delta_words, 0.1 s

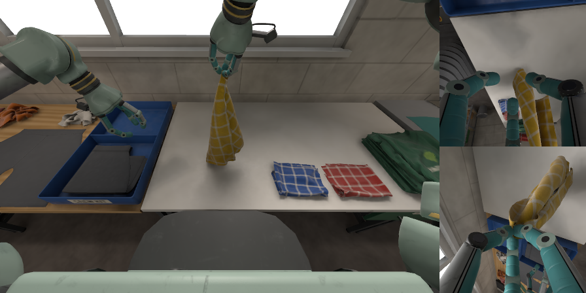R 12 175 454, -15 87 46, -47 35 -81, 0, tips 0 -8 148, 7 4 148, -8 4 149. L -287 331 378, 34 94 6, -41 9 91, 42, tips 0 29 146, 25 -15 147, -25 -14 147. Base. Head 0 49. Camera 1431, 0 75 66, 100 0 0

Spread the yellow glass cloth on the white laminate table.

R right 15 up 36 away 4 tipaway 3 open 41t500529480i464480468m536479467 L right 0 open 1t500500500i500500500m500500500 B500500500
